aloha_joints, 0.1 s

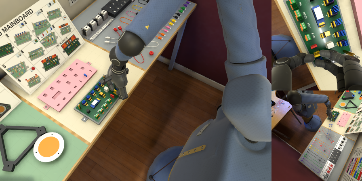R joints 143 20 -127 129 -47 25 -143, 578 -31 769, 8 4 -100, 92 -40 6, 5, tips 0 -17 157, 15 17 161, -15 5 158. Torso joints 321. Base. Camera 233 352 1618, 27 -44 -85, -83 -56 3
[2.493, 0.357, -2.209, 2.245, -0.828, 0.429, -2.494, 0.04, 0.000, -0.017, 0.157, 0.015, 0.017, 0.161, -0.015, 0.005, 0.158, 0.321, 0.000, 0.000, 0.000]

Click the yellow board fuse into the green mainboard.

[2.491, 0.356, -2.210, 2.246, -0.828, 0.427, -2.494, 0.00, 0.000, -0.014, 0.156, 0.015, 0.012, 0.158, -0.015, 0.005, 0.158, 0.321, 0.000, 0.000, 0.000]
